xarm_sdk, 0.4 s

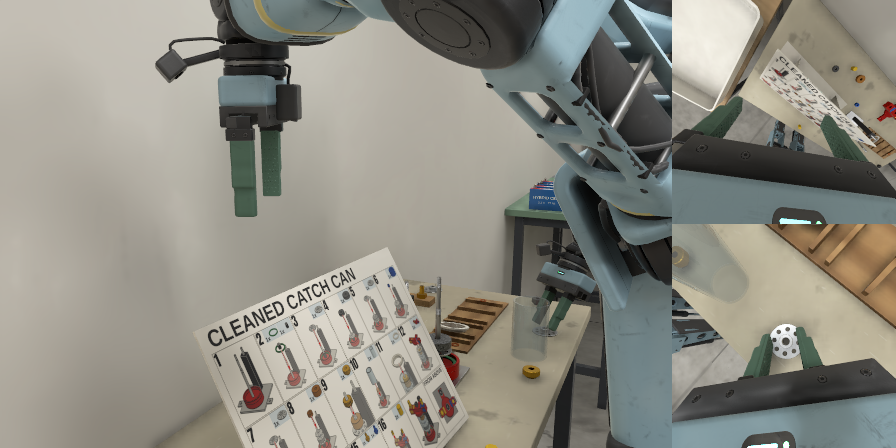R 232 -414 26, 31 43 -85, 81 -59 -1, 34. L 402 356 410, 0 0 -100, 40 -92 0, 110. Base. Camera 21 866 515, 48 -85 -21, -87 -49 -2
right.set_servo_cartesian([231.6, -413.7, 25.7, -179.6, -31.6, 53.4])
right.set_gripper_position(261)
left.set_servo_cartesian([402.2, 356.3, 410.0, -179.9, -0.1, 23.3])
left.set_gripper_position(850)
base.move(0.0, 0.0, 0.0)

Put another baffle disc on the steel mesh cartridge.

right.set_servo_cartesian([231.8, -413.9, 19.9, -179.7, -31.6, 53.4])
left.set_servo_cartesian([401.9, 356.3, 410.7, -180.0, -0.2, 23.3])
base.move(-0.1, 0.0, 0.0)
